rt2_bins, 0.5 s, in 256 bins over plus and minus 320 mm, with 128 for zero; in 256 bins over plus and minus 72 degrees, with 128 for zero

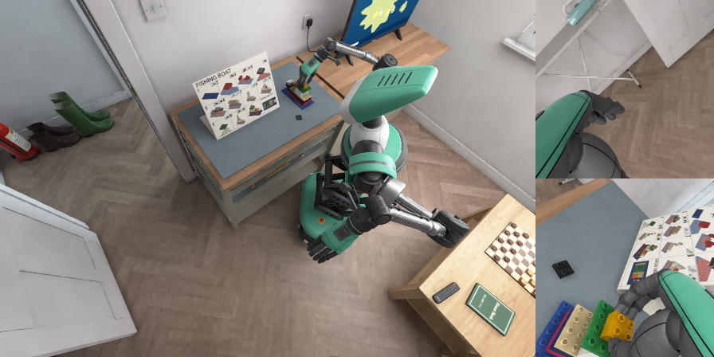R 364 -389 134, 10 0 -99, 70 71 7, 25, tips 14 26 124, 24 66 125, 6 67 125, -10 43 56, -22 41 51. L 244 500 265, 0 1 -100, -77 -64 0, 96, tips 15 12 123, 21 -106 124, 4 -106 125, -13 -107 122, -28 -104 102. Base. Camera 436 716 1054, 4 -46 -88, -99 -16 4

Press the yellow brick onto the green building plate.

0 129 128 127 127 138 128 228 128 128 128 128 128 128 128 128 128 128 128 128 128 128 128 128 128 128 128 128 128 0 128 128 128 128 128 128 128 128 128 128 128 128 128 128 128 128 128 128
